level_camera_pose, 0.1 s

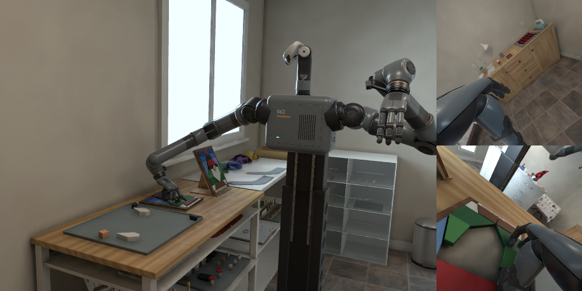R -226 582 1824, 0 100 0, 87 0 -49, 26, tips 17 16 109, 26 73 109, 6 44 65, -13 42 58. L 496 127 1077, 0 100 0, 47 0 88, 96, tips 17 13 122, 29 -106 123, 6 -107 125, -18 -107 121. Base. Camera 603, 0 15 99, 100 -3 0
R444645706500600500587500451026t500500500i500500500m500500500r500500500 L624532519500600500547500588096t500500500i500500500m500500500r500500500 B500500500

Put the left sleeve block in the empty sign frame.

R443645706500600500587500451028t500499500i500502500r500499501
